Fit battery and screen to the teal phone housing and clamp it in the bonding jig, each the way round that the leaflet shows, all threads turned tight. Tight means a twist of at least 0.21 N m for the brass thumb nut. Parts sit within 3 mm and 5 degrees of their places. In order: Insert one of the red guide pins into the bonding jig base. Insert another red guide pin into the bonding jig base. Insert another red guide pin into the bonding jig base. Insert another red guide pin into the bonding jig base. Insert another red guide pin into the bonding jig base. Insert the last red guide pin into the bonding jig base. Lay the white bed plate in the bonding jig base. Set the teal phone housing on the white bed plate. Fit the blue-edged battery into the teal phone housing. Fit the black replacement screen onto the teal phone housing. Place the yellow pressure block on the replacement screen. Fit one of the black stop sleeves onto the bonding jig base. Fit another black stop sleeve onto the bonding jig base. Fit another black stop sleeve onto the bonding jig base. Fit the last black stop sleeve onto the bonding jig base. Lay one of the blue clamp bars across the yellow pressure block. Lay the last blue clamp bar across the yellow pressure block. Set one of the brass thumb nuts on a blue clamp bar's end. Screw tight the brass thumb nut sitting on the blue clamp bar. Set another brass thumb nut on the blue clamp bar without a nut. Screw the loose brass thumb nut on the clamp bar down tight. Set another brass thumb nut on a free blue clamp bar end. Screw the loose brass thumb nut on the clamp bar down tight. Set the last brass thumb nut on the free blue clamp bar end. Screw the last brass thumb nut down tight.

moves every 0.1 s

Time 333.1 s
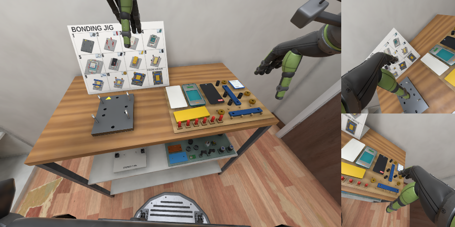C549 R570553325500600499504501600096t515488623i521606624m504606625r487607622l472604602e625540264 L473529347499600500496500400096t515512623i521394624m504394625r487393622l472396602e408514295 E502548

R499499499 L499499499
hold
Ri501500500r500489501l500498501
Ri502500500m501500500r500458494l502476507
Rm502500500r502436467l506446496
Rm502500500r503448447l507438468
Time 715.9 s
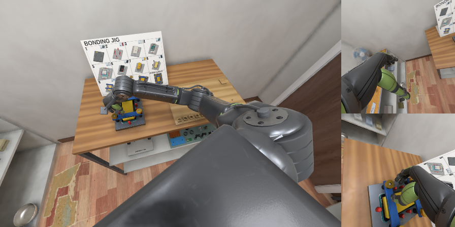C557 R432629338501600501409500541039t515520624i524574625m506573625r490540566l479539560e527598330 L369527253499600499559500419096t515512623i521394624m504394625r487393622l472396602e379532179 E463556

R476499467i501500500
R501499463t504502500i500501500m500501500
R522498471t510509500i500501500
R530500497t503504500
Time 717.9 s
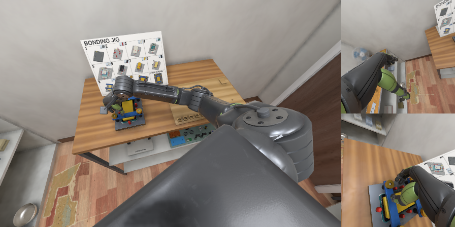C557 R432629338501600500409501541039t515519624i523574625m506573625r490540566l479539560e527598330 L369527253499600499559500419096t515512623i521394624m504394625r487393622l472396602e379531179 E463556

R476498469m500502500
R498498476t504502500i500501500
R516498491t514507501
R520499505t508507500
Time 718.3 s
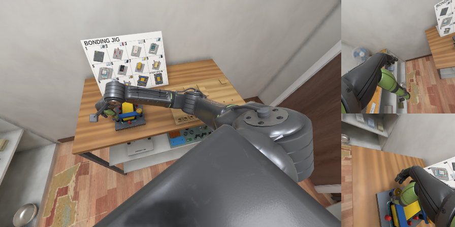C556 R430629331501600501409500541041t514518624i524574625m506574625r490540566l479539560e525600328 L369527253500600500559500419096t515512623i521394624m504394625r487393622l472396602e380532179 E463556

Rt502502500
Rt499500500
hold
R501499500t499504500i500495500m500496500
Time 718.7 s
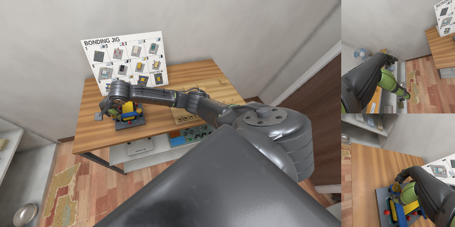C556 R432629332501600501409500542040t516520624i524574625m506574625r490540566l479539560e527600328 L369527253500600499559500419096t515512623i521394624m504394625r487393622l472396602e379532179 E463556

Rt499512500i500488500m500488500
R502499501i500488500
Rt500511500i500489500m500488500
Rt501506498i500497499m500498499
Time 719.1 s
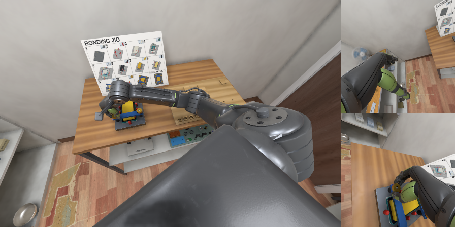C556 R432629332501600501409500541022t515528625i524565626m506566626r490540566l479539560e527600329 L369527253500600500559500419096t515512623i521394624m504394625r487393622l472396602e379532179 E463556

Rt502518494i498492497m499493496r500500497l501501498
Rt503530487i497487494m499488493
Rt502528488i498487495r500500497l501500497
Rt501520493i499490497m500492497r500500497l500500497
Rr500500497
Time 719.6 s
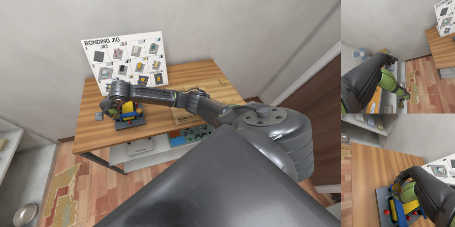C556 R432629332501600501409501541019t516530624i524564625m506564625r490540562l479539557e527600329 L369527253500600500559500419096t515512623i521394624m504394625r487393622l472396602e379532179 E463556

R501498500500501500500r500500497l500500498
R501498500500509500500t501521492i498490496m500491496r500500497l500501498
R501499500500519500500t501520493l501501498
R501499500500524500500m500492496r500501497l500501498e488505492
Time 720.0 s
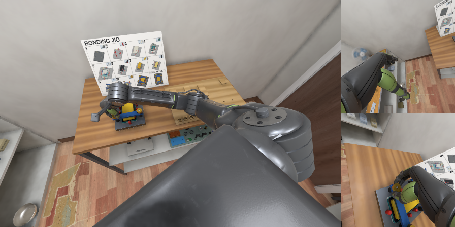C556 R432629332501600501413501550019t514530624i524564625m506565625r490540559l479540554e525601327 L369527253500600500559500419096t515512623i521394624m504394625r487393622l472396602e379532179 E463556

R502498501501526500500t504521493m499491496l500501498
R502498501501526500500t506524491i498489497m499488495
R502498502500525500500t508527489i497488496m499486494r499501499l500501498
R502498502500525500500t509528489i497487496
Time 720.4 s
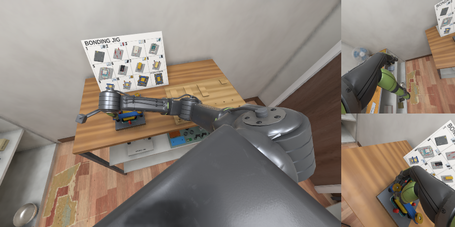C556 R432629332501600501441500581019t511531623i524563625m506566625r490541557l478541552e519604323 L369527253500600500559500419096t515512623i521394624m504394625r487393622l472396602e380532179 E463556

R503499501501525500500r499501499
R503498501501520500500t510528489r500502499
R503498501500513500500
R503499502500510499500t512528489i497487495m499485494
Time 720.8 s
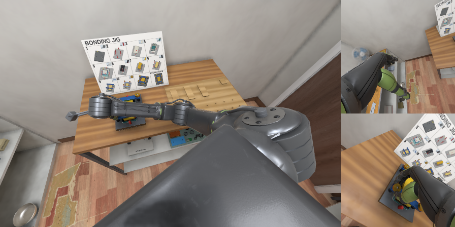C556 R432629332500600501464499593019t510531623i524563625m506566625r490542556l478542551e513605318 L369527253500600500559500419096t515512623i521394624m504394625r487393622l472396602e380532179 E463556

R502499500500497500500
Rt513529488
hold
hold
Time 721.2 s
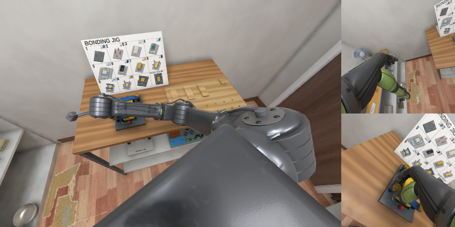C556 R432629331500600501463499593019t511531623i524563625m505566625r490543556l478542551e513605318 L369527253499600500559500419096t515512623i521394624m504394625r487393622l472396602e380532179 E463556

Rt513528488i497486495
Rt508516495i498492498m500492497
Rt501501500i500499500m500499500
Rt500498500i500502500m500502500
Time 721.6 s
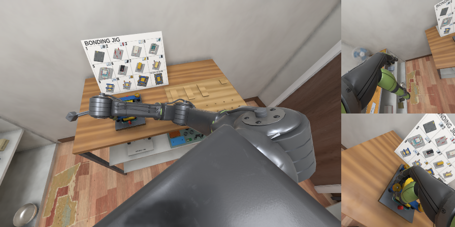C556 R432629332500600501462499593020t511530623i524563625m506566625r490543556l478542551e513605318 L369527253500600500559500419096t515512623i521394624m504394625r487393622l472396602e380532179 E463556

Rt500496500i500504500m500504500
Rt502490500i500509500m500509500r500499502l500499501
Rt504478500i500519500m500518500r500498504l500499503
Rt503483501i499518500m500514500r500497505l501498506
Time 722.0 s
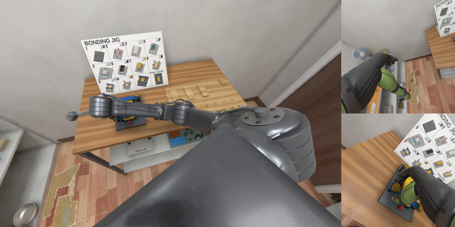C556 R432629332500600501463499593040t512520624i525573625m506576625r490542557l478541552e513605318 L369527253500600499559500419096t515512623i521394624m504394625r487393622l472396602e379532179 E463556

Rt503489500i499511500m501509500r500499506l500499504
Rt501498500
Rt501500500r500500504l500500502
R502494500r500500502
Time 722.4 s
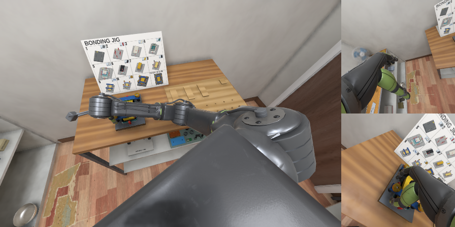C556 R432629332500600501463499593060t514509624i524584625m506584625r490541563l478540556e513605318 L369527253500600500559500419096t515512623i521394624m504394625r487393622l472396602e380532179 E463556

R504483500r500500502
R513475502500498500500r500500502l500500502
R530475506500494500500
R544479509500490500500e539497519
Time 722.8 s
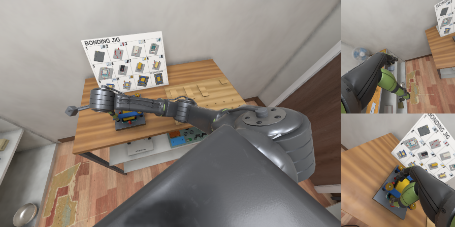C556 R438621333500600501459499591060t515509624i524584625m507584625r490541566l478540558e517604322 L369527253500600500559500419096t515512623i521394624m504394625r487393622l472396602e380532179 E463556

R551482511500487500500l501500501e549496520
R552484511500487500500e553495516
R553486511499487499500l501499501e556493512
R553487511499487499500e560489509
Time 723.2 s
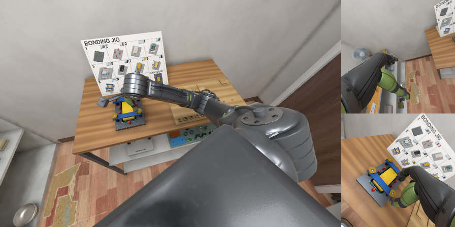C556 R459614337500600501443499582060t515509624i524584625m507584625r490541566l479540559e539601329 L369527253500600500559500419096t515512623i521394624m504394625r487393622l472396602e379532179 E463556

R553488511500486499500
R553488511500487500500
R553487512500487500500
R553488512500487499500
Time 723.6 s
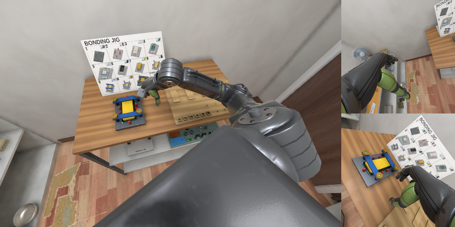C556 R479610341501600501429500571060t515509624i524584625m507584625r490540566l479539560e568593329 L369527253500600500559500419096t515512623i521394624m504394625r487393622l472396602e379532179 E463556

R551490511499488499500
R546493509499489500500
R540495508500491500500
R532499507500494500500e540433484
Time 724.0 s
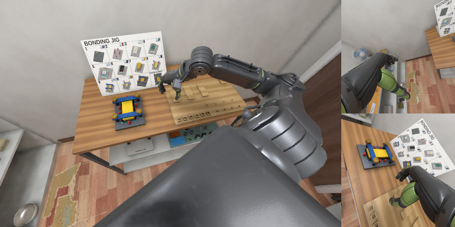C556 R501606346501600501417501555060t515509624i524584625m507584625r490540566l479539560e594573321 L369527253500600500559500419096t515512623i521394624m504394625r487393622l472396602e379532179 E463556

R521503505500497500500e526431490
R510504502e511446497
R503502500
hold
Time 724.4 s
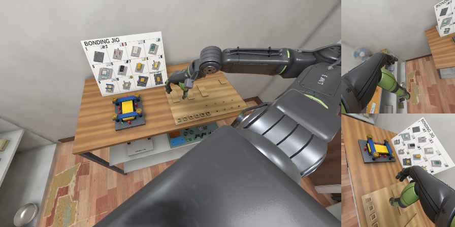C556 R507607348501600501415501553060t515509624i524584625m507584625r490540566l479539560e601551319 L369527253499600500559500419096t515512623i521394624m504394625r487393622l472396602e379532179 E463556

hold
hold
hold
hold
R500500499
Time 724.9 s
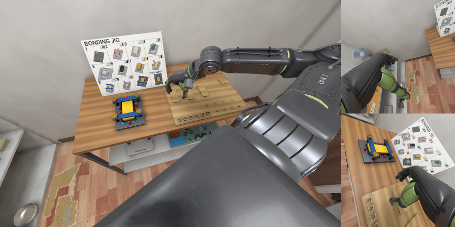C556 R507607347501600501415501553060t515509624i524584625m507584625r490540566l479539560e601551319 L369527253499600499559500419096t515512623i521394624m504394625r487393622l472396602e379532179 E463556

hold
hold
hold
hold
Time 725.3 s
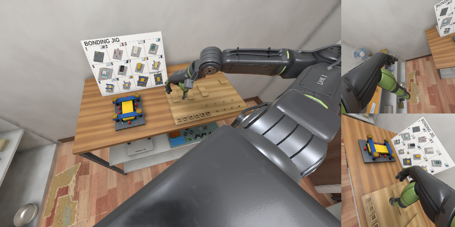C556 R507608347501600501415501553060t515509624i524584625m507584625r490540566l479539560e601552319 L369527253499600499559500419096t515512623i521394624m504394625r487393622l472396602e379532179 E463556

hold
hold
hold
hold
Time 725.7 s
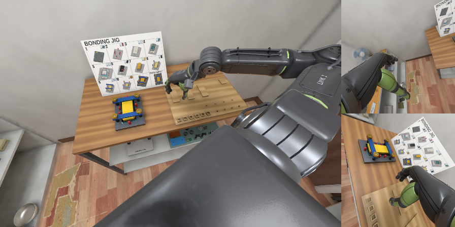C556 R507608347501600501415501553060t515509624i524584625m507584625r490540566l479539560e601552319 L369527253499600499559500419096t515512623i521394624m504394625r487393622l472396602e379532179 E463556

done
